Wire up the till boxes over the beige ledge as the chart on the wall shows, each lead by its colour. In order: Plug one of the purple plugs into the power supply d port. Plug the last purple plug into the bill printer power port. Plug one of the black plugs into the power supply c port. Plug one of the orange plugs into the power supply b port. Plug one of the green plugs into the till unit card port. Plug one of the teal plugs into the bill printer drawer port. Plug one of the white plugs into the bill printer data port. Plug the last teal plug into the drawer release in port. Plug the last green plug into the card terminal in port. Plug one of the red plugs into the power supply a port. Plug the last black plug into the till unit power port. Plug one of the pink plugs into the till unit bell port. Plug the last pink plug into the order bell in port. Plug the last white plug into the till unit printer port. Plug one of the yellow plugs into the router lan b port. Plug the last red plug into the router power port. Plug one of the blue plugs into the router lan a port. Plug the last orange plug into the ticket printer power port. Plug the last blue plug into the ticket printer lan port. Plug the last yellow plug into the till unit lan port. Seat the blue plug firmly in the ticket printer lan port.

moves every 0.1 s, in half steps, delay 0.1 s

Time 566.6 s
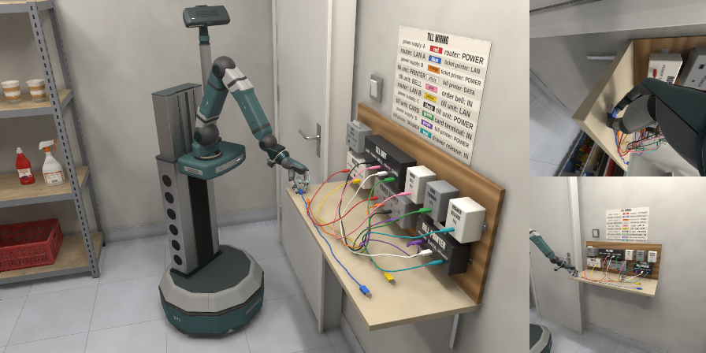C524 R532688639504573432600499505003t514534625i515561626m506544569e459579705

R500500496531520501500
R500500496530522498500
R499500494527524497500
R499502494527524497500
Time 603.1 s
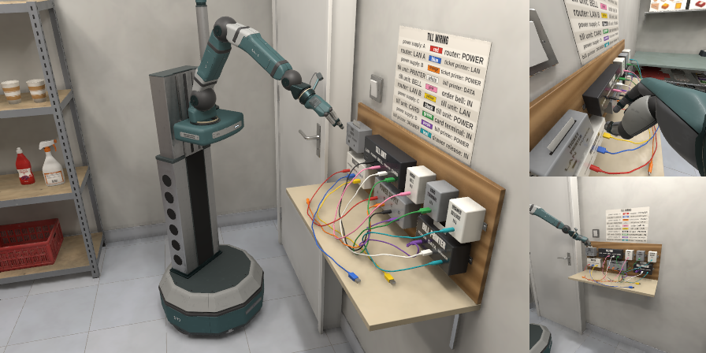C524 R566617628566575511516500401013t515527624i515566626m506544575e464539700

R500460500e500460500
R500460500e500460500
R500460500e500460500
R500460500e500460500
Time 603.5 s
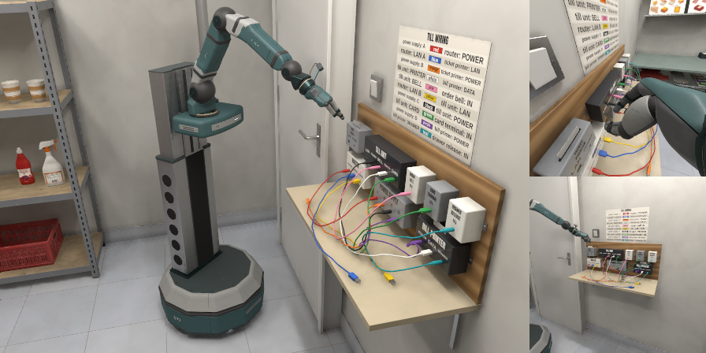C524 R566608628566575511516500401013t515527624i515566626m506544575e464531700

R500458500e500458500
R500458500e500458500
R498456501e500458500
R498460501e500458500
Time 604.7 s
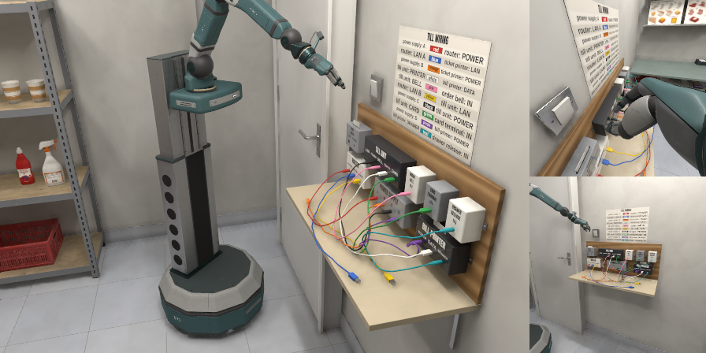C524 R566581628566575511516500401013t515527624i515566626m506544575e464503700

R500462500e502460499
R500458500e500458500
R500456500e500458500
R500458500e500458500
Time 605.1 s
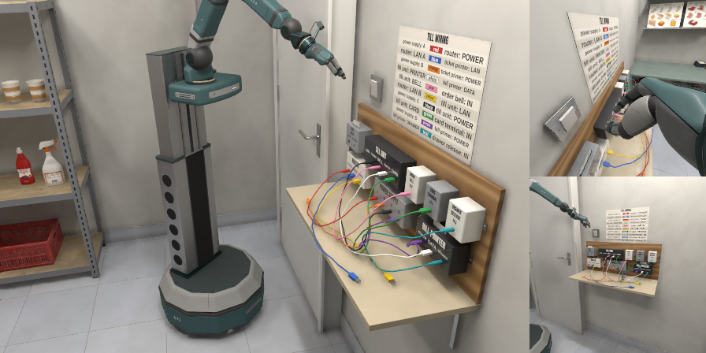C524 R566572628566575511516500401013t515527624i515566626m506544575e464495700

R500462500e502460499
R500468500e503462497
R500476500e503466497
R500482500e502476499
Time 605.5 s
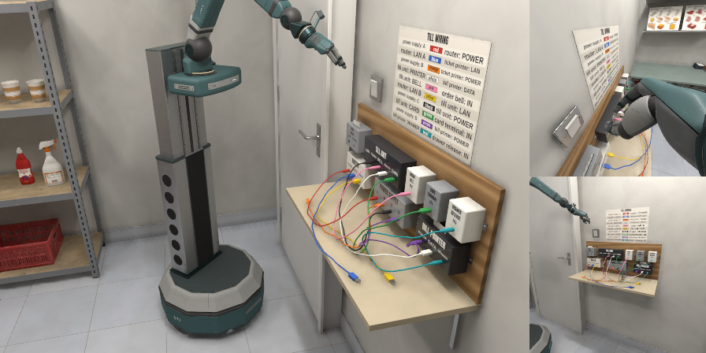C524 R566564628566575511516500401013t515527624i515566626m506544575e464486700

R500488500e500488500
hold
hold
hold
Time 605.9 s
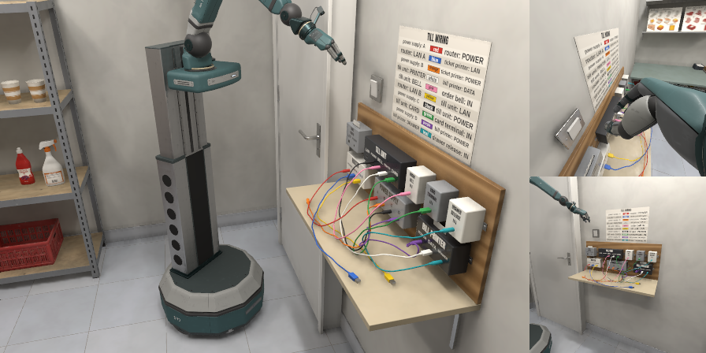C524 R566561628566575511516500401013t515527624i515566626m506544575e464482700

Rt500500501i500501500
Rt499492502i499510501
Rt499479502i499524501
Rt500468500i500533499
Rt501469497i501527497
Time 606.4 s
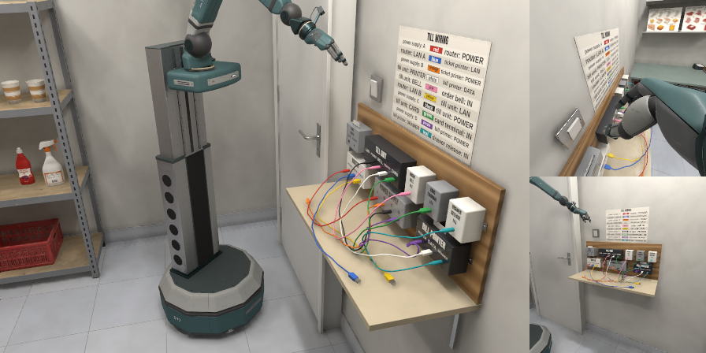C524 R566561628566575511516500401035t514514626i514583627m506544575e464483700

Ri501516496
hold
hold
hold
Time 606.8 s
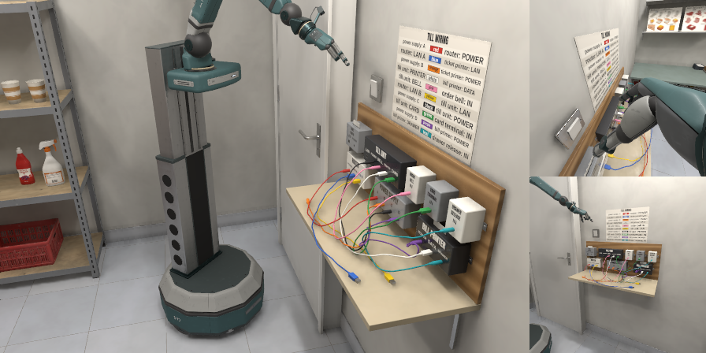C524 R566561628566575511516500401069t516489623i515602625m506544575e464483700

hold
B500500499
B500500493
B500500482
B500500470
R498500496 B500500459
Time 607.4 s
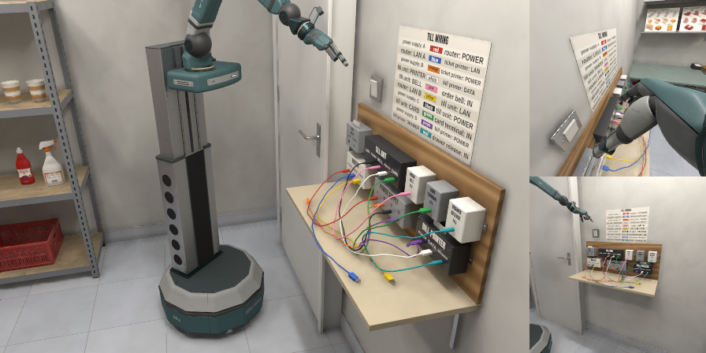C524 R562561624566575509513500401070t516488623i515601625m506544575e462483698

B500500449
R499498498 B500500440
R497498499 B500500433
B500500427
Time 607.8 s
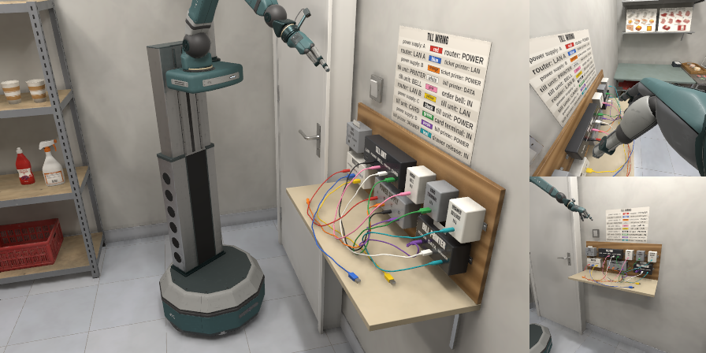C524 R546561605566575499499500400070t516488623i515601625m506544575e457483693

B500500424
R499500498 B500500422
B500500422
B500500423
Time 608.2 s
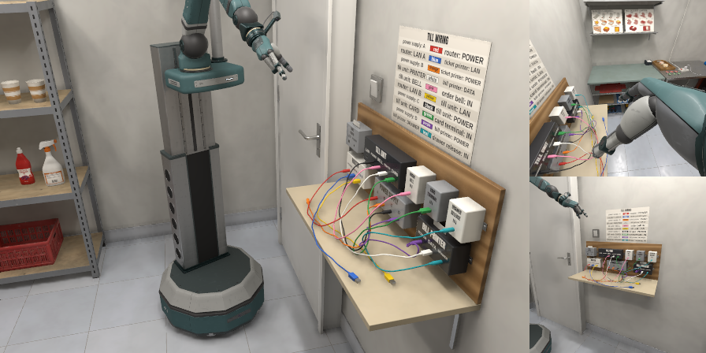C524 R513561579565575484477500403070t516488623i515601625m506544575e447483685

B500500427
B500500433
B500500441
R501500502 B500500450
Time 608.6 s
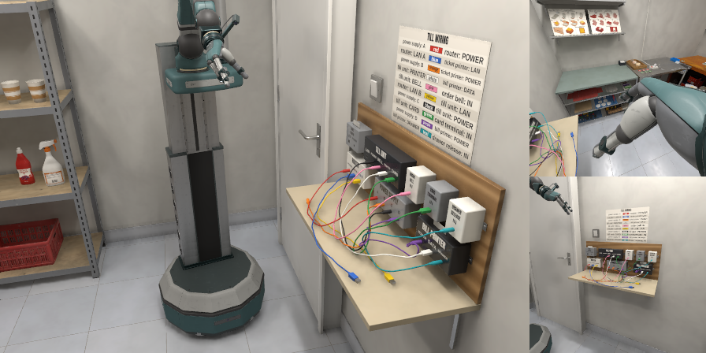C524 R476561562560575471456500410070t516488623i515601625m506544575e435483680

B500500459
B500500470
R500498500 B500500482
R503498501 B501500493
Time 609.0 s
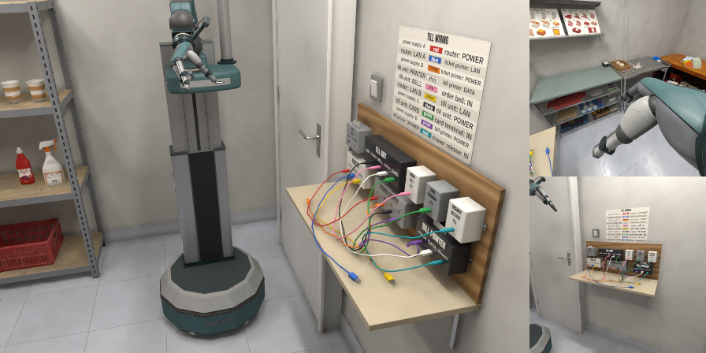C524 R454561556555575463445500417070t516488623i515601625m506544575e428483678

B505500499
B512500501
R500502496 B520500500
B528500500
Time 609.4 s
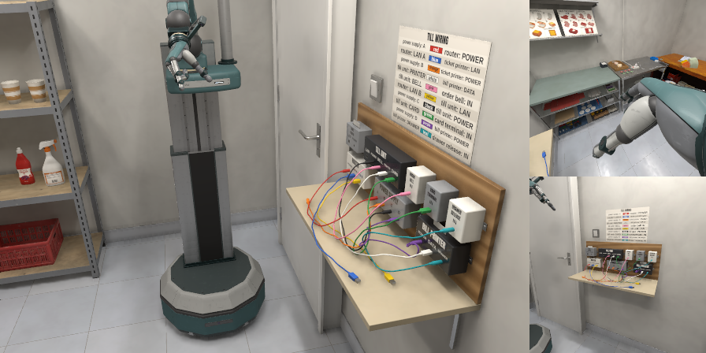C524 R452561555555575462444500417070t516488623i515601625m506544575e428482676

B535500499
B542500499
B549500499
B555500499
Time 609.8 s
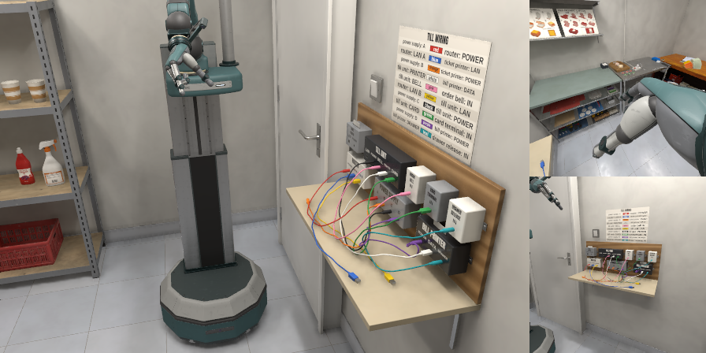C524 R455561540555575462444500417070t516488623i515601625m506544575e431483662

B559500499
B563500498
B567500498
B570500498
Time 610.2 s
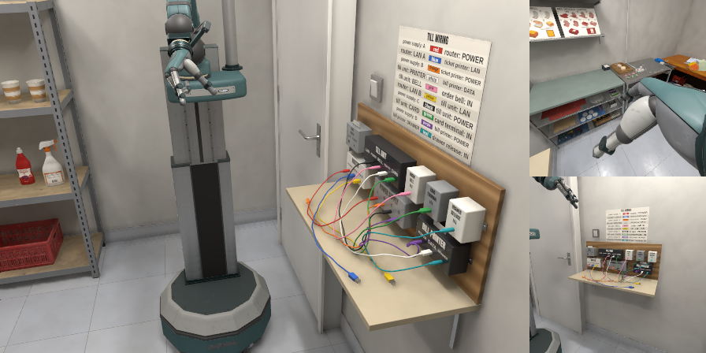C524 R460561511555575462443500418070t516488623i515601625m506544575e437483630

B571500499
B572500499
B571500499
B570500498
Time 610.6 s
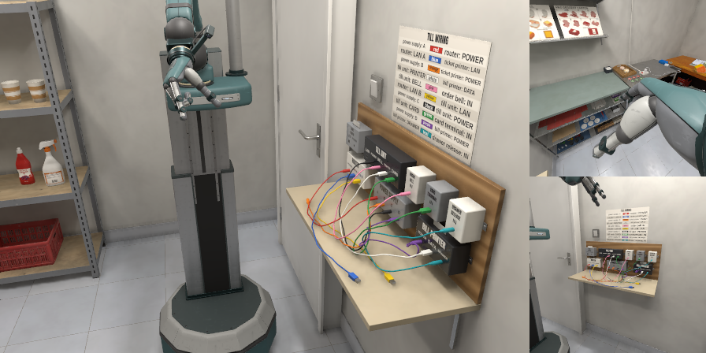C524 R466561481555575462443500418070t516488623i515601625m506544575e443483599

B568500498
B565500498
B561500499
B556500499
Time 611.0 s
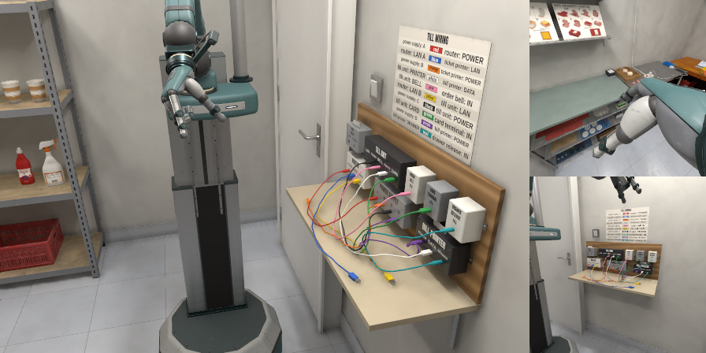C524 R471561455555575462443500418070t516488623i515601625m506544575e448483578

B550500499
B544500499
B537500499
B530500500
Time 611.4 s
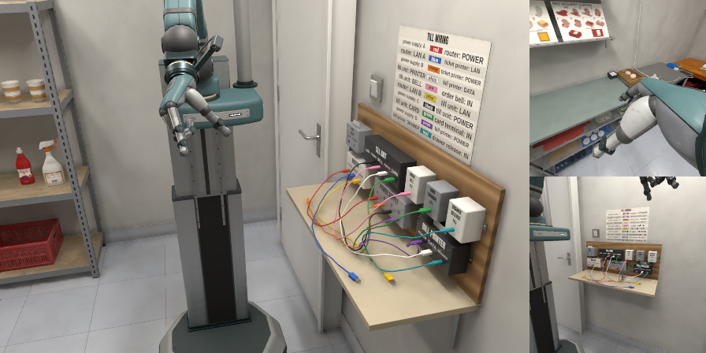C524 R475561433554575462443500418070t516488623i515601625m506544575e452483556

B523500500
B515500500
B507500500
hold
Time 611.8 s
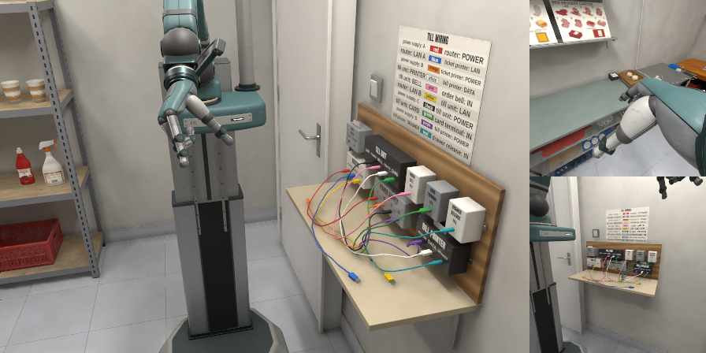C524 R477561423554575462442500418070t516488623i515601625m506544575e454483546

hold
hold
hold
hold
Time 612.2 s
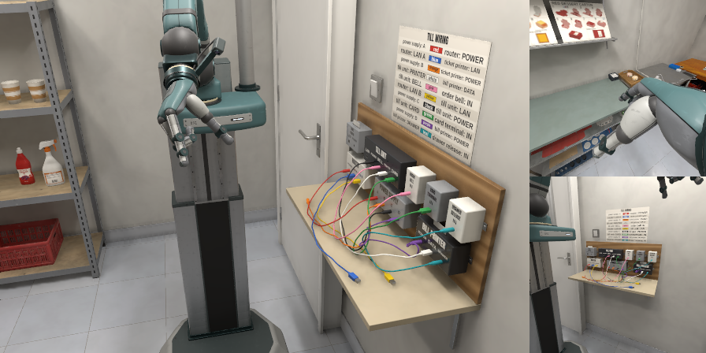C524 R476561423554575462442500418070t516488623i515601625m506544575e454483546

hold
hold
hold
hold
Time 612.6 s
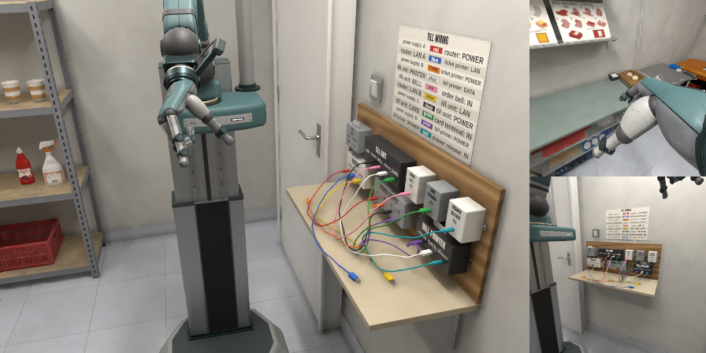C524 R477561423554575462442500418070t516488623i515601625m506544575e454483546

hold
R503502503t500502501i500499500
R523516512501494502500t500515501i500489500
R546530521502490504500t500516500i500490500
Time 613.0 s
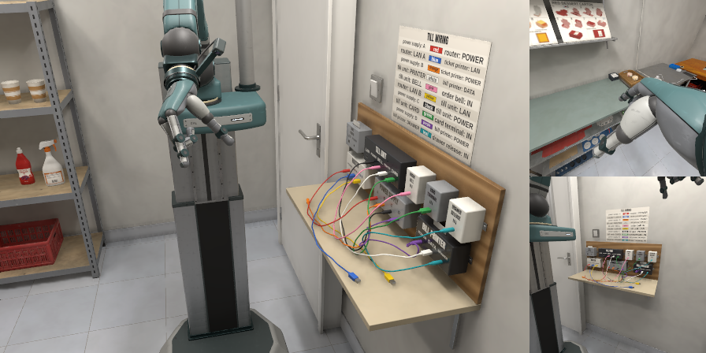C524 R477561423555575462443500418067t515489623i515599626m506544575e454483546

R568544529502484504500t500513498i500493498
R579550535502482504500t500509493i500491488
R581554539502482505500t500511485i501488482
R582554538502480505500t500510485i501490485
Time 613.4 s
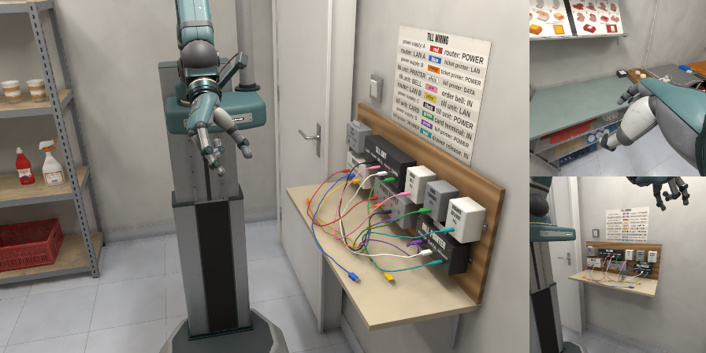C524 R492571430556577469453499412040t516508620i515583619m506544575e459484544

R584552537500480504500t500510489i501491492
R588554540500480504500t501511495i501490498
R586554541502480504500t501510499i501489500
R583554540502480505500t500502499i500499499m500500499
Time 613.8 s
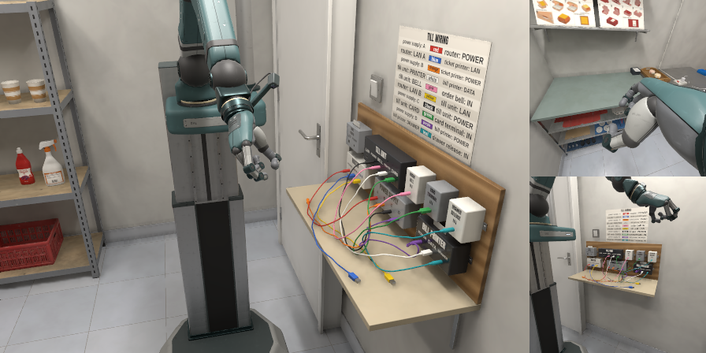C524 R507582438557579477465498406023t516520607i517572607m506544575e464486542

R583552540501480506500t501507498i501494497m500500497
R583552544500480504500t501504500i500497500m500500499
R578550553500480504500t500501499i501493499
R571546562501478506500t500509496i502487495m500500498
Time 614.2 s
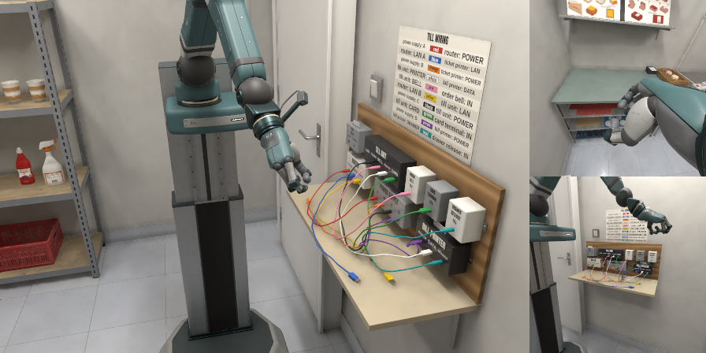C524 R524593447556582486479498402011t517528606i518565606m506544573e472490539

R562542575501478506500t500499500i500499500m500500501
R553536584501478506500t501508498i501496499m500500499
R542532591501480506500t500497503i498508504m500500502
R534526596501480506500
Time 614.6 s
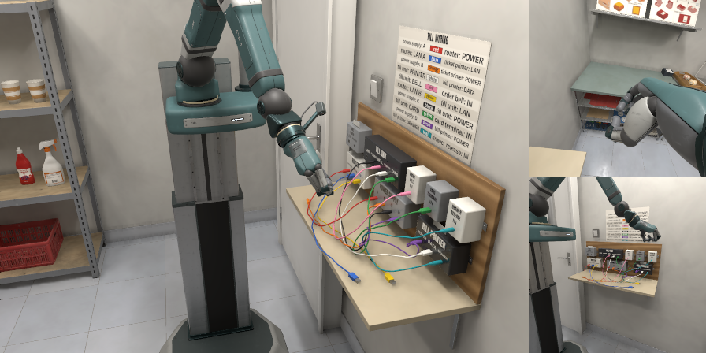C524 R537603463553584495495497400005t517532605i519559605m506544573e479492541

R529524601499480507500t500496502
R528522602499478507500
R526522602501478506500
R526522602501478506500
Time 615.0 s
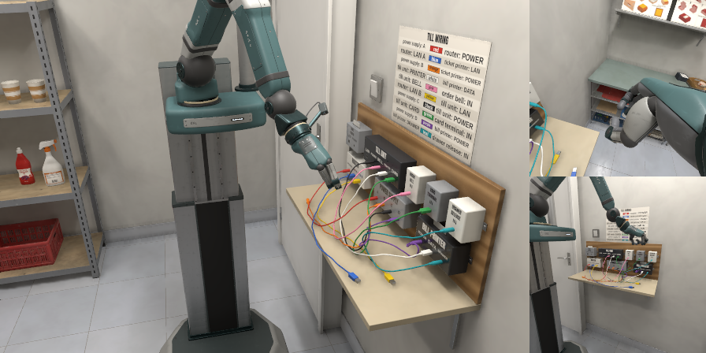C524 R543608484549587502511496401009t517530606i517565608m506544574e483490546

R528522602498476505500
R528522602498474505500
R526522602499474507500
R526522602499474507500
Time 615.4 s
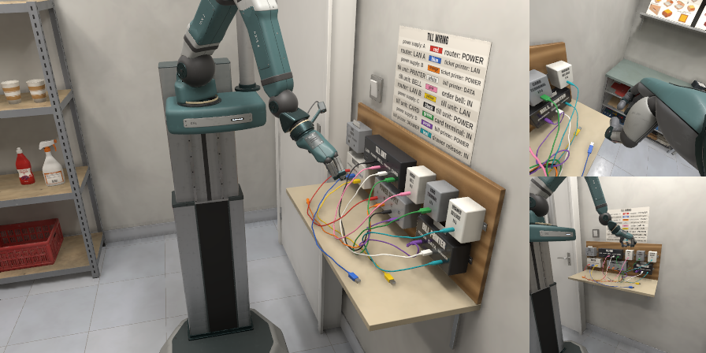C524 R548613505544589509528496404010t517530607i517565608m506544574e487489552

R526522602499472507500
R527522604498472505500
R527522604498472505500
R527522604498470505500
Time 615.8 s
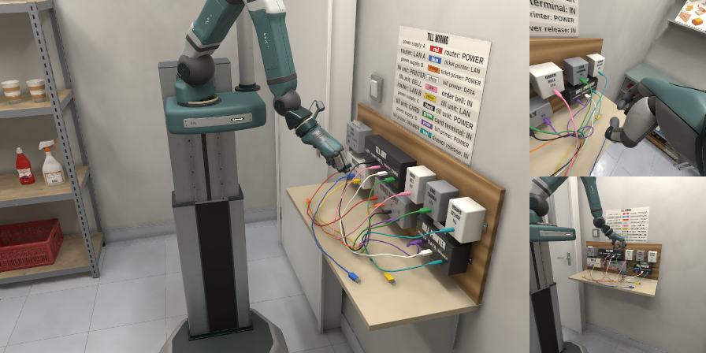C524 R552618527537591516548496412010t517530607i517565608m506544574e493489558

R527524604498470505500
R525524605498470505500
R519532603498470505500
R512538602498470505500
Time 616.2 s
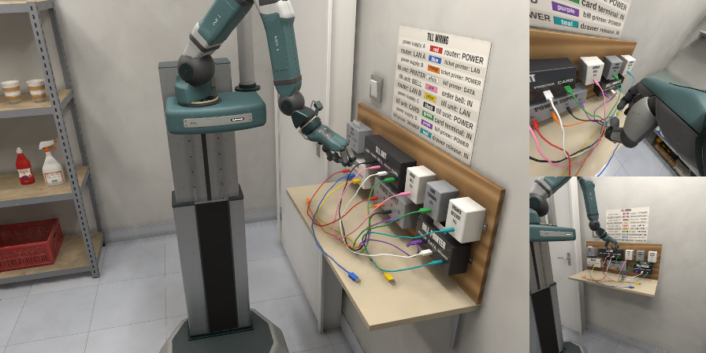C524 R557623549529593521566497425010t517530607i517565608m506544574e500491566

R504548597497470503500
R494558590497472503500
R484566582497476503500
R477572576497478503500
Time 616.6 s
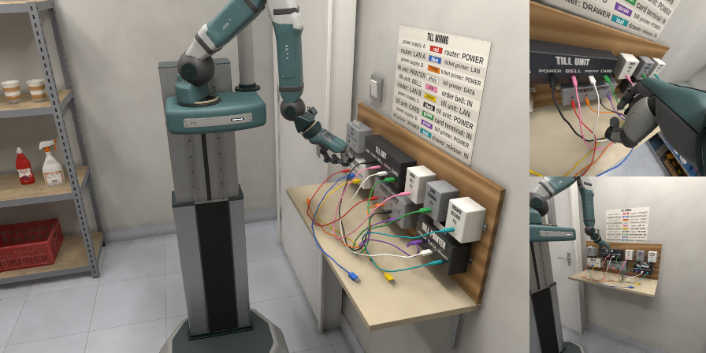C524 R557634569521595524581497441010t517530607i517565608m506544574e510498573

R473576571497478503500
R470576566497478503500
R469578564496478502500
R469578564496478502500
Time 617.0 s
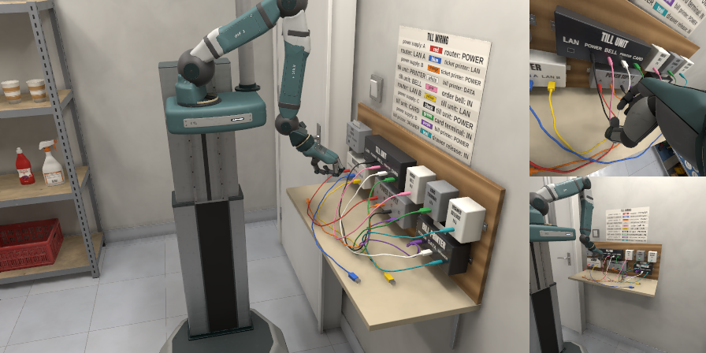C524 R551650584514596524590498456010t517530607i517565608m506544574e522513580

R467578565497478503500
R467578565497476503500
R467578565496476502500
R469576564496476502500
